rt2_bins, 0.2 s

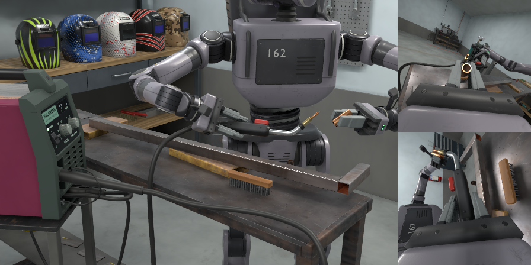R 491 -210 157, -9 90 -42, 49 -33 -81, 36. L 529 47 191, 34 -93 13, -92 -30 25, 20. Camera 1761 -393 568, -95 6 -31, 6 100 0

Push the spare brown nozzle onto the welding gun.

0 128 128 128 128 128 128 255 128 128 128 128 128 128 255
